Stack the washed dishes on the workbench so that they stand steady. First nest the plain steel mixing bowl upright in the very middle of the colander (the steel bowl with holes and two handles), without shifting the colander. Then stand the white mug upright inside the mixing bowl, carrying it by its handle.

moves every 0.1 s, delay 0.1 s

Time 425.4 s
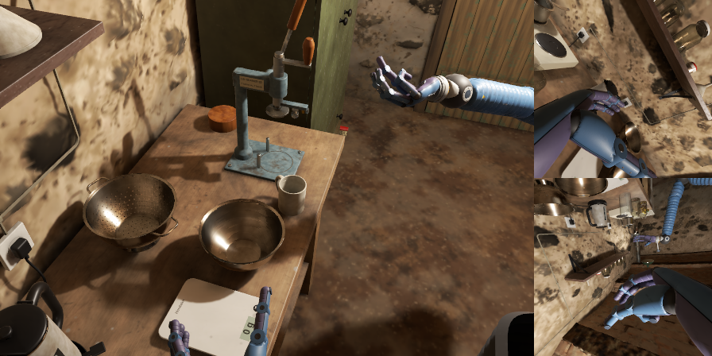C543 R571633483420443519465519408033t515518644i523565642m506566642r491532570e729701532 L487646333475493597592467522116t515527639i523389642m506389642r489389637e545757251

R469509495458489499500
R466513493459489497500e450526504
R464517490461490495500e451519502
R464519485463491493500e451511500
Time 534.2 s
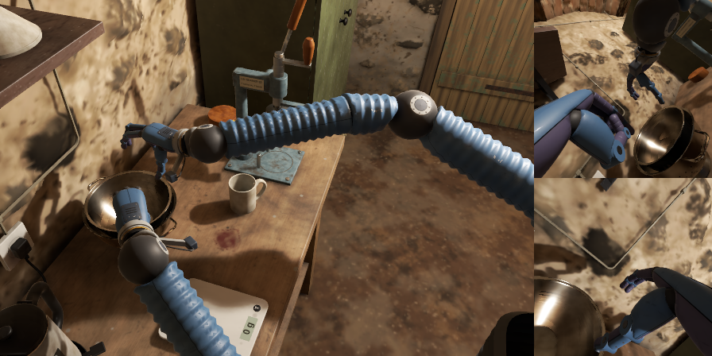C543 R429690469452584525431446548095t515489643i524599642m507599642r492531571e593654468 L431686420469573560524567430000t522453590i516458642m507466581r492469571e528723300

R548495512491511493500t500505499i500489500m500490500e519487520 L518485466501498500500
R549498513492512493500t500503500i500490500m500489500e520489520 L519487463501497499500
R550500513492512493500t500502500i500490500m500489500e521491521 L519487462501497499500
R550502513492511493500t500505498i500489500m500489500e521493521 L520487462501497499500
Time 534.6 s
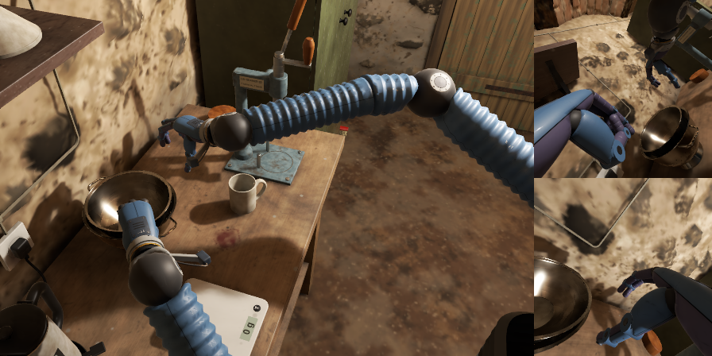C543 R450689474463590522436458565076t515494645i524584642m507585642r492531571e604646479 L438680405467573560527568432000t522453590i516458642m507466581r492469571e528727286

R550505513493510493500t500506499i500489500m500489500e521496521 L521490462501496499500
R549508513493510493500t500506501i500489500m500489500e521499521 L521491462501496499500
R548511513493509494500t500508501i500495500m500495500e521500521 L520489462501497499500
R547513513494509495500t500510501i500495500m500495500e522501521 L520488462502497499500
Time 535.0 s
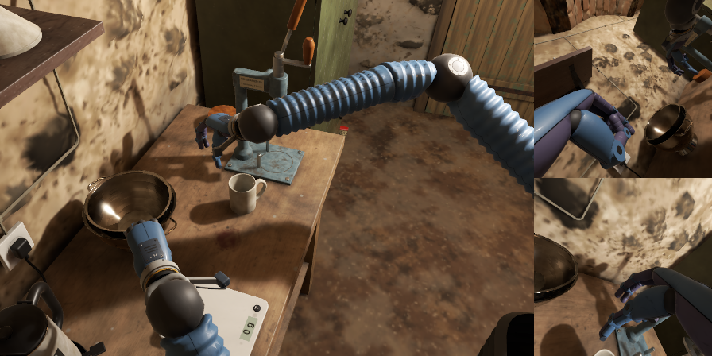C543 R469692478472595518443469576056t515501643i524572642m506573642r492531571e616642489 L445677390465572559531569435000t522453590i516458642m507466581r492469571e531731270

R547517513495508495500t500511501e521504521 L520489462502496499500
R547518513494508495500t500503500i500497499e522506522 L520490461501496499500
R546520513494507495500t501516502i499491498m500491498r500500497e521508521 L520490462501496499500
R543523513495507495500t500502500i500499500m500499500r499500500e519509519 L520490464501497499500
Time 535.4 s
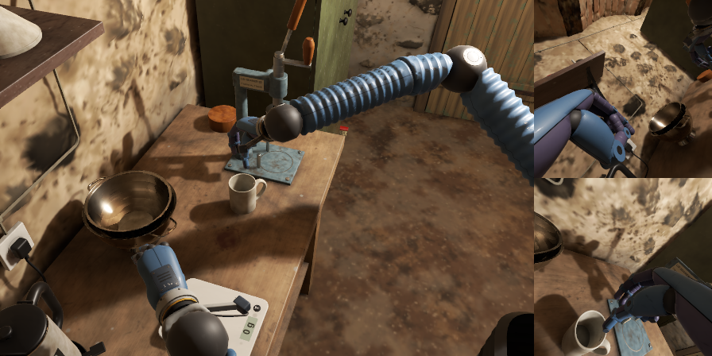C543 R491700483481597512452480586040t515512644i524566642m506567642r492531571e629642499 L454672372462571559536570439000t522453590i516458642m507466581r492469571e534733255

R537526511496506495500t500504500i500499500m500499499 L518491468501497499500
R524528508497504497500t499496499i501505501m500504501r500500501 L515491472501497499500
R512531506498502498500 L512493477
R504526504e493512502 L509495483500498500500
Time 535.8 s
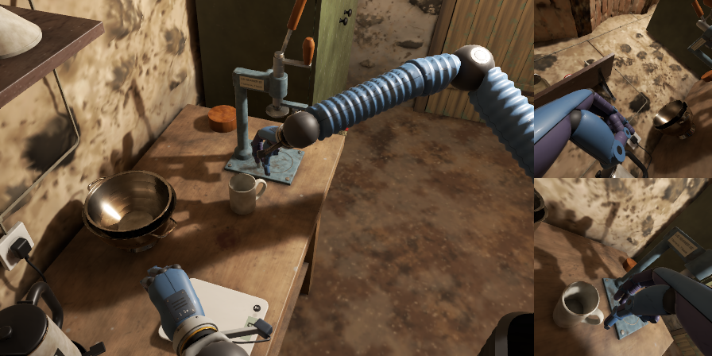C543 R504712487486599508458487590034t515517645i524566642m507566642r491531570e637646507 L461669358460571558540571442000t522453590i516458642m507466581r492469571e539734243

R500516501 L507495489
R500507500 L505496494
R501503500
R501500501
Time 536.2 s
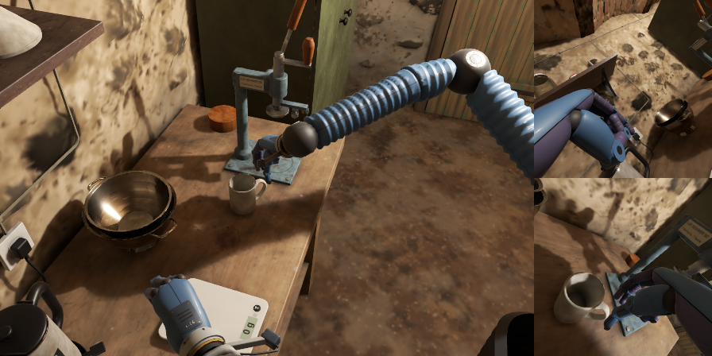C543 R504719488487599507458488590036t515516645i524567642m506567642r491531570e637649508 L462668354459571558541571442000t522453590i516458642m507466581r492469571e541734238

hold
hold
R501498500 L501498500
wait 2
L501498501
R500498501
hold
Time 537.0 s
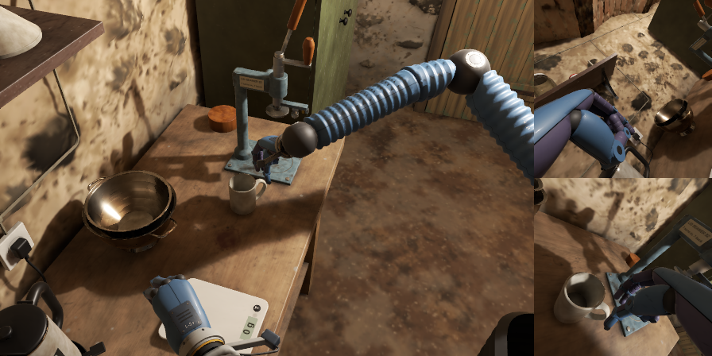C543 R504719488487599507458488590036t515516645i524567642m507567642r491531570e636649508 L462668354459571558541571442000t522453590i516458642m507466581r492469571e541734238

R501499500
hold
R501500500
R500505501
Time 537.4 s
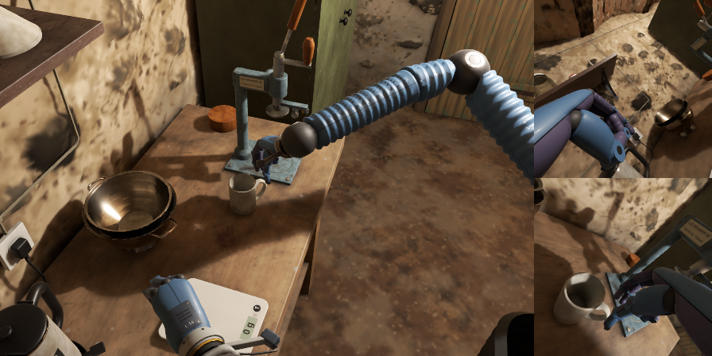C543 R504719488487599507458488590036t515516645i524567642m507567642r491531570e636649508 L462668354459571558541571442000t522453590i516458642m507466581r492469571e540734238

R499510501 L501499500
R499513502
R499513502e492507498
R500512501e492505497
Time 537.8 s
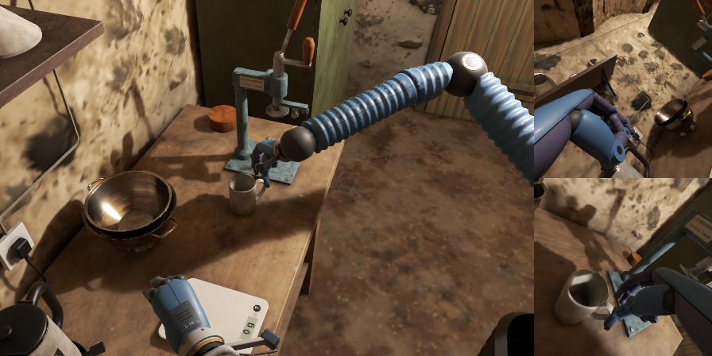C543 R503723488487599507458488590036t515516645i524567642m507567642r491531570e635651508 L462669354459571558541571442000t522453590i516458642m507466581r492469571e541734238

R500508500
R500504501
R501502501
hold
